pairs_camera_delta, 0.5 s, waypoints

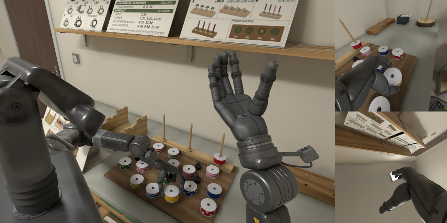R 145 -89 359, -8 -91 -42, -27 -38 88, 96, tips 15 -12 123, 21 106 124, 4 106 125, -13 107 122, -28 104 102. L 16 317 783, 10 99 -3, -97 9 -24, 52, tips 15 -12 125, 24 -78 125, 6 -79 125, -10 -40 61, -21 -40 55. Base. Camera 692, 2 -90 -43

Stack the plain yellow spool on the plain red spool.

R: position x=+0 y=+0 z=+0 thumb thumb_x=+0 thumb_y=+0 thumb_z=+0 index index_x=+0 index_y=+0 index_z=+0 ring ring_x=+0 ring_y=+0 ring_z=+0 little little_x=+0 little_y=+0 little_z=+0 | L: position x=+37 y=-118 z=+33 rotation rx=+1.1 ry=-19.6 rz=-8.5 grip=-14 thumb thumb_x=+1 thumb_y=-11 thumb_z=-1 index index_x=-1 index_y=+7 index_z=-1 middle middle_x=+0 middle_y=+5 middle_z=-1 ring ring_x=+0 ring_y=-1 ring_z=-4 little little_x=+0 little_y=+0 little_z=-3
